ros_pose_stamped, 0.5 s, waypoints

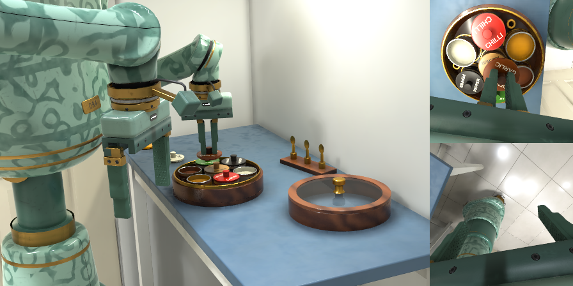R 386 -277 224, 0 0 -100, 0 -100 0, 110. L 253 285 103, 0 0 -100, -93 -38 0, 13. Base. Camera 800 -1038 550, -36 89 -29, 93 36 -5
right_pose: {position: {x: 0.3859, y: -0.2771, z: 0.2239}, orientation: {x: 1.000, y: 0.000, z: 0.000, w: 0.000}}
right_gripper: {position: 0.1100}
left_pose: {position: {x: 0.2531, y: 0.2849, z: 0.1027}, orientation: {x: -0.830, y: 0.558, z: 0.001, w: 0.002}}
left_gripper: {position: 0.0132}
base: {forward: 0.0000, left: 0.0000, turn_left: 0.000}

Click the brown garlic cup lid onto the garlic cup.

right_pose: {position: {x: 0.3858, y: -0.2772, z: 0.2238}, orientation: {x: 1.000, y: 0.000, z: 0.000, w: 0.000}}
left_pose: {position: {x: 0.2177, y: 0.2857, z: 0.0869}, orientation: {x: -0.830, y: 0.558, z: 0.001, w: 0.001}}
left_gripper: {position: 0.0004}
